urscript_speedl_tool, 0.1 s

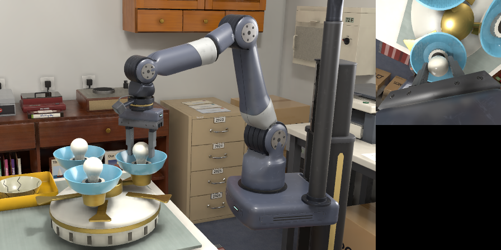R -117 396 1232, 0 100 0, -95 0 32, 50. Base. Camera 606, 1 25 97, 100 -2 0

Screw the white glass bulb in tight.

speedl(in_tool([0.000, 0.000, 0.000, 0.00, 0.00, 0.00]), a=5)
rq_move(123)
set_base([0.000, 0.000, 0.00])
